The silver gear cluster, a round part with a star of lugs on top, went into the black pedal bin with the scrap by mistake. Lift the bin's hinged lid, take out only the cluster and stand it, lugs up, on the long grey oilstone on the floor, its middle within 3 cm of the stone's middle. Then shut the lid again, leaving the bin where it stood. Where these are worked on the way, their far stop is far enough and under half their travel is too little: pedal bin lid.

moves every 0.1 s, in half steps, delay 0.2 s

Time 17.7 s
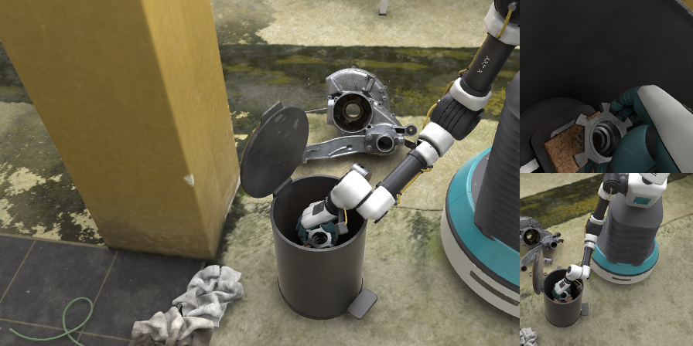C548 R514810461513599498403513519054t516513624i521582625m504582625r487585621l472580610e599734495

Ri499478497r501494500
Rt501534491m501486497
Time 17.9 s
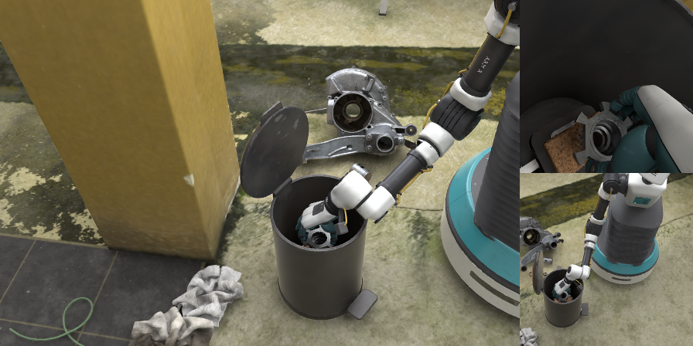C548 R514810460513599497403513519052t516515624i521582625m504581625r487586621l472579610e599734495

hold
R502492501
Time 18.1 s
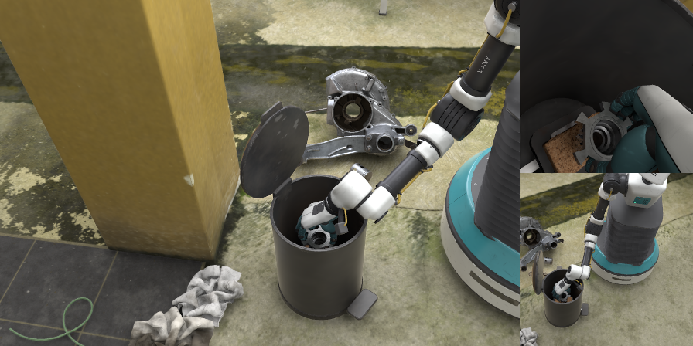C548 R513810460513599497403513519052t516514624i521582625m504580625r487585622l472577610e599734495

R502470501
R503442503
R501406502500502500500
